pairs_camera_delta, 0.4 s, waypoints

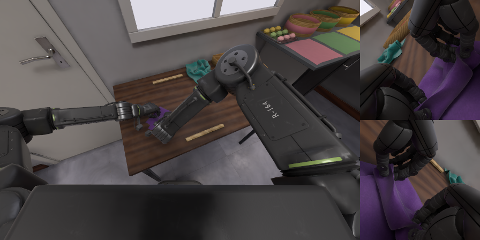R -52 14 633, 12 36 93, -1 -93 36, 0, tips 14 35 103, 18 48 105, 4 47 105, -11 44 103, -24 45 92. L -130 -23 657, 11 36 93, -75 64 -16, 2, tips 14 -35 102, 18 -49 105, 3 -50 105, -10 -46 102, -24 -49 93. Base. Head 0 58. Camera 1337, 0 -53 -85

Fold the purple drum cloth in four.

R: position x=+0 y=-3 z=-1 rotation rx=-7.8 ry=-3.9 rz=+2.4 grip=+50 thumb thumb_x=-1 thumb_y=-27 thumb_z=+1 index index_x=+0 index_y=+22 index_z=+0 middle middle_x=+0 middle_y=+24 middle_z=+0 ring ring_x=+1 ring_y=+27 ring_z=-1 little little_x=+1 little_y=+27 little_z=-1 | L: position x=+1 y=-4 z=-1 rotation rx=-7.8 ry=-3.8 rz=+2.5 grip=+48 thumb thumb_x=-1 thumb_y=+27 thumb_z=+2 index index_x=+0 index_y=-21 index_z=+1 middle middle_x=+0 middle_y=-21 middle_z=+0 ring ring_x=+0 ring_y=-25 ring_z=+0 little little_x=+0 little_y=-22 little_z=-1 | base forward=+0 left=+0 turn_left=+0.0 | head pan=+0.1 tilt=-0.1
